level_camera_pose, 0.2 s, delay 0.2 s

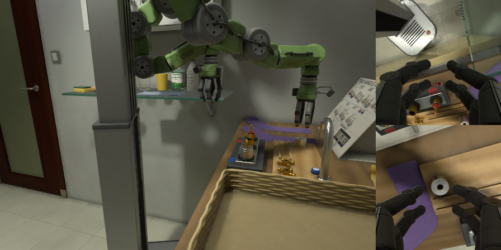R 462 238 910, -1 100 0, -56 -1 -83, 44, tips 18 -30 147, 18 30 147, -18 30 146, -18 -30 147. L 97 156 1031, 0 100 0, 64 0 77, 24, tips 18 20 147, 18 -20 147, -18 -20 147, -18 20 147. Base. Camera 345, 0 26 97, 100 1 0
R615559477499600500444499417044t500500500i500500500m500500500r500500500 L524539508500600500564500577024t500500500i500500500m500500500r500500500 B500500500

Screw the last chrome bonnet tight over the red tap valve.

R614565477500600500445500417044i500500499 L523539507500600500564500577024t500500501
